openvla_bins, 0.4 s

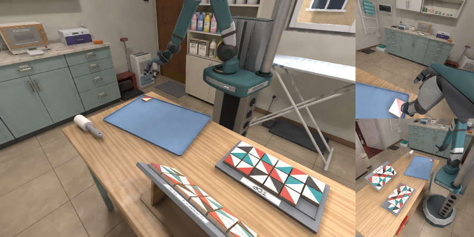R -178 -256 1065, -33 92 21, -71 -38 59, 39, tips 15 10 124, 15 84 126, 6 44 74. Base. Camera 554, -1 -82 -58

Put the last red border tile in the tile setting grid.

129 173 160 119 129 143 105 128 128 128 128 128 128 128 128 128 128 128 128
